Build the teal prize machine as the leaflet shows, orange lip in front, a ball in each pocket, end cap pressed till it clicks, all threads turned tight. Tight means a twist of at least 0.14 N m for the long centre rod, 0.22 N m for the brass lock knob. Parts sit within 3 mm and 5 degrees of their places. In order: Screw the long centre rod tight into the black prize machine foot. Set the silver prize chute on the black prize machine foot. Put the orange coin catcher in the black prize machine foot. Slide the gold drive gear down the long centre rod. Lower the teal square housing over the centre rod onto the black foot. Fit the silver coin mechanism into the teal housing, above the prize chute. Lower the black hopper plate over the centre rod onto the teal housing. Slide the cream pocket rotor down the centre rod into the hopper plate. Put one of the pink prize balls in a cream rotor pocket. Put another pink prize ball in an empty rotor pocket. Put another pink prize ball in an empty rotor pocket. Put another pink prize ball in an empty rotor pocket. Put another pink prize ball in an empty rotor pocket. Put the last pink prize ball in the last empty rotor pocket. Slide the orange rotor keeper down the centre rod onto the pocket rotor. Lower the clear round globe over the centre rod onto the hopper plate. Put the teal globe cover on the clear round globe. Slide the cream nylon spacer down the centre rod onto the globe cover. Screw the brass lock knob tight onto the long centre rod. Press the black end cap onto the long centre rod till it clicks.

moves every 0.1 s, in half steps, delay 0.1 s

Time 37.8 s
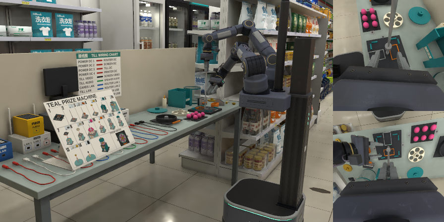C513 R572558819500600500426500433007e646478834 L579598826445571456437500578049e624517785

R502498498502612500500
R502498498500612500500
R502498498500612500500e496490482
R502498498500612500500
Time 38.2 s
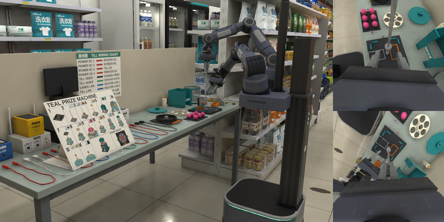C513 R572558819500600500400500510007e646475829 L579598826445571456437500578049e624517785

R502498498500612500500
R502498498502614500500
R502498498502610500500
R504498498500610498500
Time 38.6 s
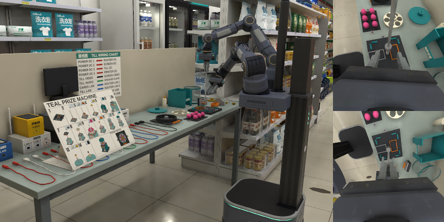C513 R572558819500600500441500581007e645472824 L579598826445571456437500578049e624517785

R504498498500612498500
R504498498500614498500
R504498496500610498500
R504498496500612498500
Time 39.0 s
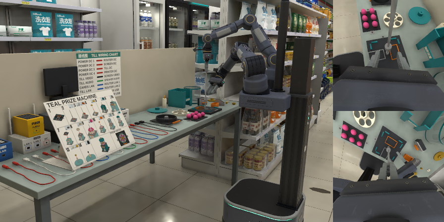C513 R571558819500600500519500598007e644469818 L579598826445571456437500578049e624516785

R504498496500612498500
R504498496500612498500
R504498496500612500500
R502498496500612500500
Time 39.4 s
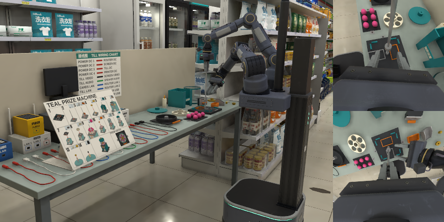C513 R572558820500600500586500551007e643468812 L579598826445571456437500578049e625516785

R502498496500612500500
R502498496500614500500
R502498496500612500500
R502498496500610500500
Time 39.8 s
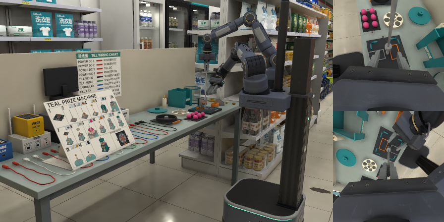C513 R572558820500600499596500471007e642466805 L579598826445571456437500578049e625516785

R502498496500612500500
R502498496500612500500
R502498496500612500500e490502472
R500498496500610500500
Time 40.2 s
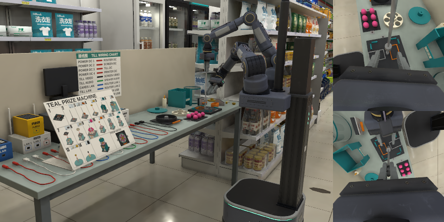C513 R572558819499600499542500409007e640466798 L579598826445571456437500578049e624517785

R502498498500604500500
R502498496500566500500e486504470
R500498498500522500512
hold
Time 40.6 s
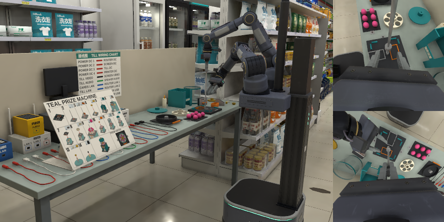C513 R572558819499600500484500401007e639466793 L579598826445571456437500578049e624517785

R502498498500500500500
hold
hold
hold
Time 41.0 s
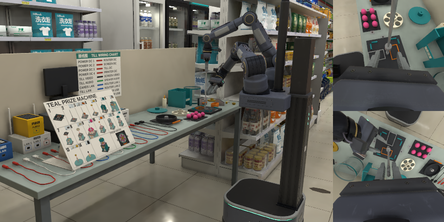C513 R572558819499600500484500401019e639466793 L579598826445571456437500578049e624517785

R500498498500454500500
R500498496500408500500
R500498498500392500500
R502498498502388500500
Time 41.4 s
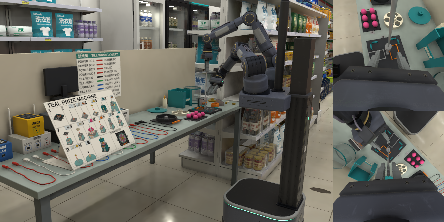C513 R572558819500600499537499407019e640466798 L579598826445571456437500578049e624517785

R502498498502390500500
R500500496500390500500
R500500496500390500500
R500498498500388500500
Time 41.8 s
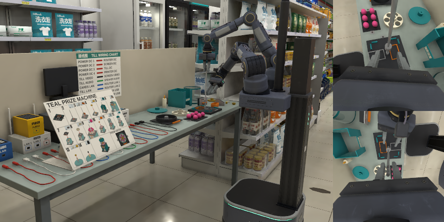C513 R572558819500600500594500465019e642466805 L579598826445571456437500578049e624517785

R502498498500388500500
R502498498500388500500
R502498496500388500500
R500498498500392500500
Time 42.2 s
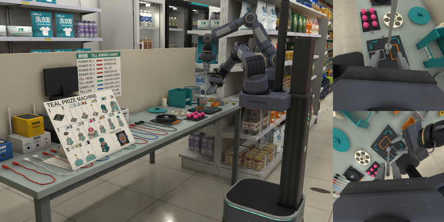C513 R572558819500600499589500545019e643467811 L579598826445571456437500578049e624517785

R500498498500388498500
R500500498502388500500
R500500496500388500500
R502498496500390500500
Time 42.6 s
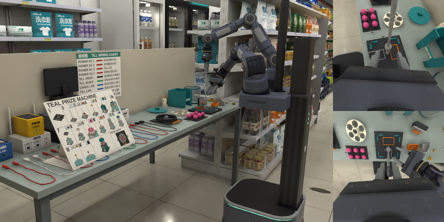C513 R572558819500600500527500596019e644469817 L579598826445571456437500578049e624517785

R502498498500388500500
R500498498500388500500
R500498496500388500500
R500500496500388500500
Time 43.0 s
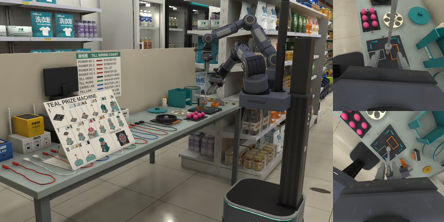C513 R572558819500600500446500584019e645472823 L579598826445571456437500578049e624517785

R502500498502392500500
R500498498502390500500
R500498496500388500500
R500500496500390500500
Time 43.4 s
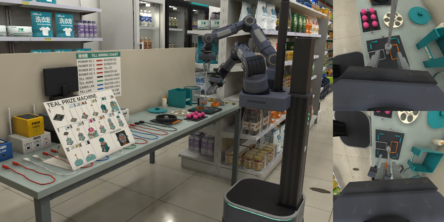C513 R572558819500600500402500518019e646474828 L579598826445571456437500578049e624516785

R502500498500388500500
R502498496500388500500
R500498496500390500500
R500500496500388500500e498524528
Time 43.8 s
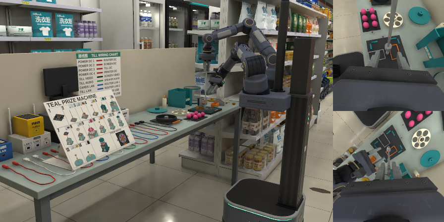C513 R572558819500600500420500440019e646478833 L579598826445571456437500578049e624516785

R500500498500388500500
R500498498500396500500
R500498496500434500500
hold
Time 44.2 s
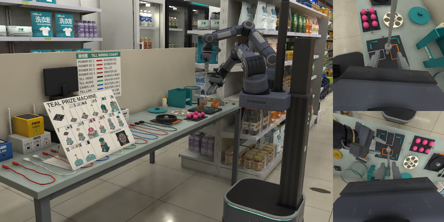C513 R572558819500600500478500402019e646482838 L579598826445571456437500578049e624516785

hold
R502498498500500500481
hold
hold
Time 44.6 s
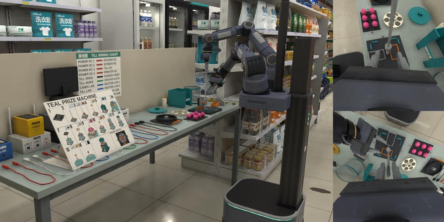C513 R572558819500600500479500402019e646482838 L579598826445571456437500578049e624516785

R500498496
hold
hold
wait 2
R500498498500544500500
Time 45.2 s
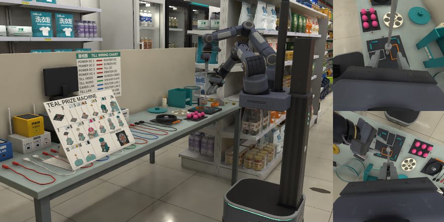C513 R572558819500600500479500402007e646482838 L579598826445571456437500578049e624517785

R500498498502590500500
R500498498502608500500
R500498498502608500500
R500498498502608500500
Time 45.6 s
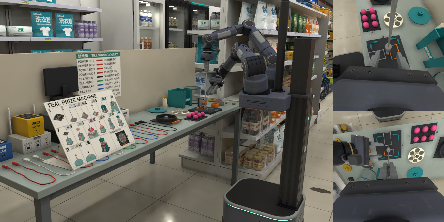C513 R572558819500600500426500433007e646478833 L579598826445571456437500578049e624517785

R502498498502606500500
R502498498502606500500
R502498498502608500500
R502498500502608500500
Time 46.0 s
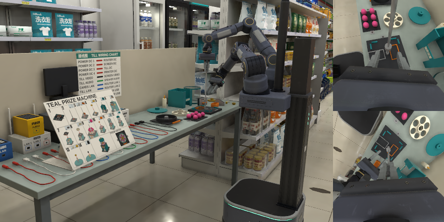C513 R572558819500600500400500507007e646474828 L579598826445571456437500578049e624517785

R502498500502606500500
R502498498502610500500
R504498498500606500500
R504498498500610500500e496494482
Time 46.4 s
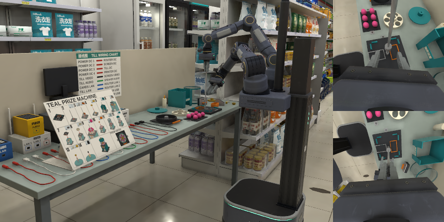C513 R571558819500600500435500576007e645472823 L579598826445571456437500578049e624517785

R504498498500608498500
R504498498500608498500
R504498498500608498500
R504498496500608498500
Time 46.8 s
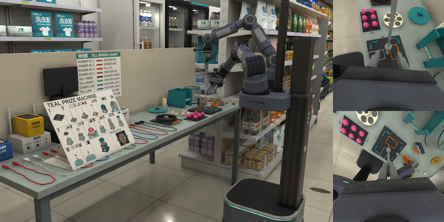C513 R571558819500600500510500600007e644470818 L579598826445571456437500578049e625517785

R504498496500608498500
R504498496500608498500
R504498496500608500500
R504498496500608500500
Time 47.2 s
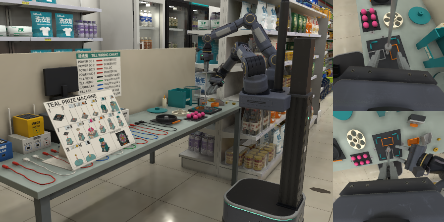C513 R572558820500600500578500563007e643468812 L579598826445571456437500578049e625517785

R504498496500608500500
R502498494500608500500
R502498494500608500500
R502498496500606500500
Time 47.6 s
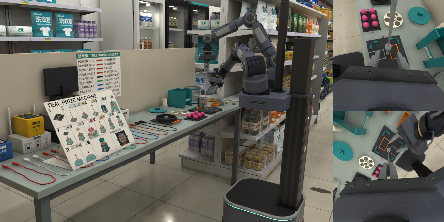C513 R572558820500600500599500486007e642467806 L579598826445571456437500578049e625517785

R502498496500606500500
R502498496500608500500
R500498496500608500500
R500498496500606500500
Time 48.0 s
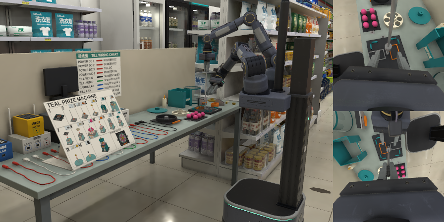C513 R572558820500600499560500420007e640466799 L579598826445571456437500578049e625517785

R500498496500602500500
R500498496500562500500
R500498496500524500500
hold
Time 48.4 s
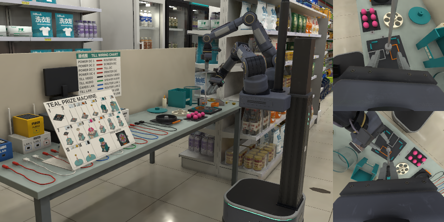C513 R572558819499600500506500400008e639467794 L579598826445571456437500578049e624517785

hold
R500498498500498500512
hold
hold
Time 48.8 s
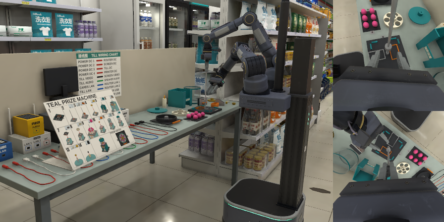C513 R572558819499600500506500400016e639467794 L579598826445571456437500578049e624517785

hold
hold
hold
R502476496 L490512488
R502452496 L480526480
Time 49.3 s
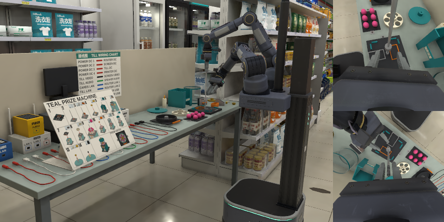C513 R572556819500600499506500400019e640466794 L578599825445571456438500578049e624517785

R502436498 L472536474
R502430498500498500500 L470540472
R500424498502484498500 L472536474
R504422498502466496500 L478528480
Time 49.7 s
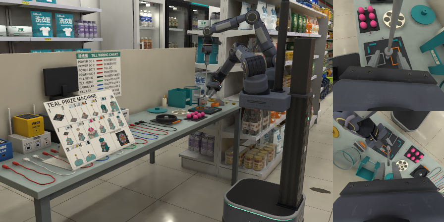C513 R572542820500600500510500401019e644464794 L572607820445571456437500578049e621518786

R518422502500450496500 L482522484
R534428510500442496500 L486516486500500500460
R554440518502438496500 L494510490500500500460
R572454524504438496500 L500502494500500500460
